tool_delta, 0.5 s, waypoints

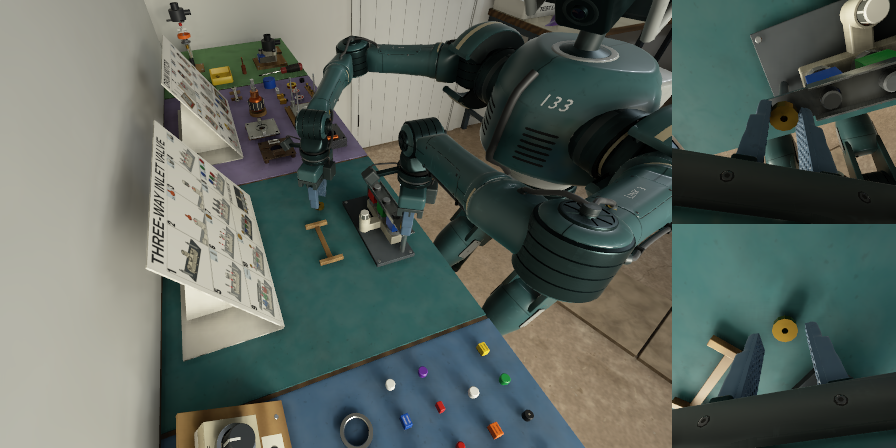R -62 579 666, 0 100 0, 35 0 94, 40. L 136 520 507, 0 100 0, 21 0 98, 25. Base. Camera 617, -2 71 70, 100 3 0

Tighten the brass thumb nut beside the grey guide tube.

R500500500 L500499500500500559515
